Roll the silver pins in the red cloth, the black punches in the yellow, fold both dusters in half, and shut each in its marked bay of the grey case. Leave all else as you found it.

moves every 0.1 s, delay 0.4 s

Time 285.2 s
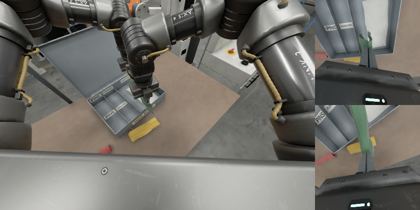C558 R488611321500600499590500544001e545520321 L468612362500600499590501544002e421522328 E502558

B509501527
B505501516
R502500499 L502499499
hold
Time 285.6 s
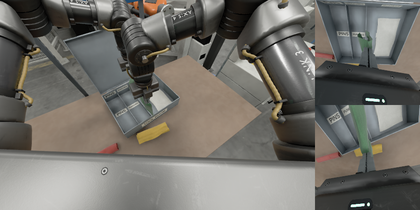C558 R488611321500600499590500544001e545520321 L468612362500600499590501544002e422522328 E502558

hold
hold
R499500500500501500500 L499500500500501500500
hold
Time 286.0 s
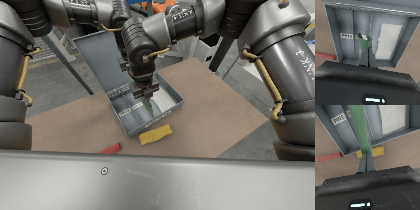C558 R488611321501600499590500544001e546520321 L469612362500600499590501544002e422522328 E502558

R499500500500500500500 L500500500500500500500
hold
hold
hold
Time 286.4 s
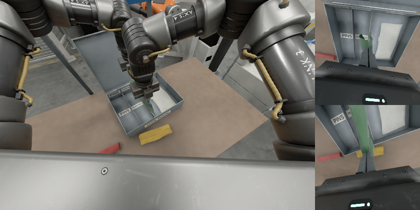C558 R488611321500600499590500543001e546520321 L468612362500600499590501543002e422522328 E502558

B500500500
hold
hold
hold
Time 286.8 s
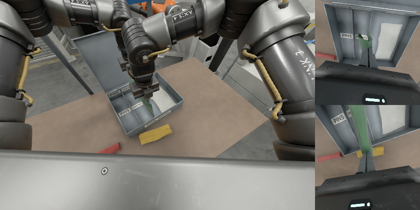C558 R488611321500600499590500544001e545520321 L469612362499600499590501543002e422522328 E502558

hold
hold
hold
hold
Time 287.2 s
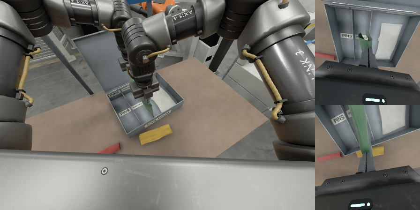C558 R488611321500600499590500544001e545520321 L469612362500600499590501543002e422522328 E502558

hold
hold
hold
hold
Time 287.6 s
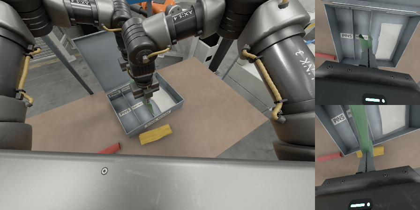C558 R488611321500600499590500544001e545520321 L469612362500600499590501543002e422522328 E502558

hold
hold
hold
hold
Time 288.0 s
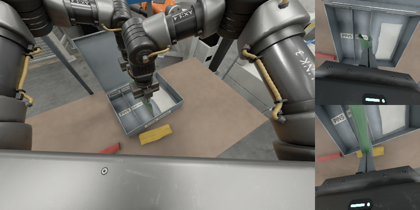C558 R488611321500600499590500544001e545520321 L469612362500600499590501543002e422522328 E502558

hold
hold
hold
hold
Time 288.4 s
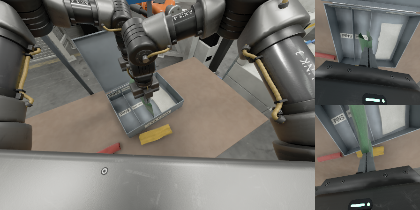C558 R488611321500600499590500544001e545520321 L469612362500600499590501543002e422522328 E502558

R507505509500498500500 L504506509500497500500
R513510518500495500500 L507512518500494500500
R517513522500494500500 L510516522501493500500
R517514523500494500500 L510517522501493500500
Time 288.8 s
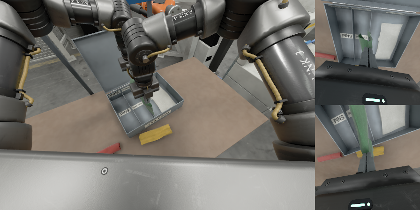C558 R488611321500600499590500544001e545520321 L469612362500600499590501543002e422522328 E502558

R516514521501495500500 L507518518501494500500
R514514518501495500500 L505519512501495500500
R510517513500496500500 L503520507
R506520509 L501521504
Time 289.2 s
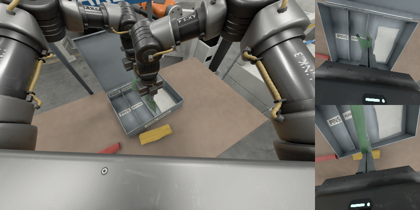C558 R494616330500600499586500550001e550523323 L472618370500600499586501551002e429528330 E502558

R503522504500499500500 L501522502
R500523501 L500521501
R500522500 L500521500
R500522499 L501521500
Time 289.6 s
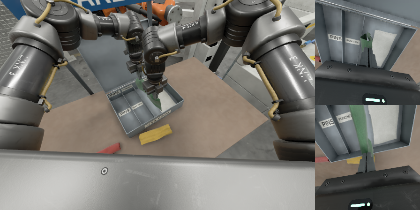C558 R499624336501600499584500555001e553528325 L474626374500600500584500555002e434535332 E502558

R501522500 L502521501501499499500
R502523501 L504521503
R506522504501500499500 L507521505501500498500
R509521506502500498500 L510520506502500498500
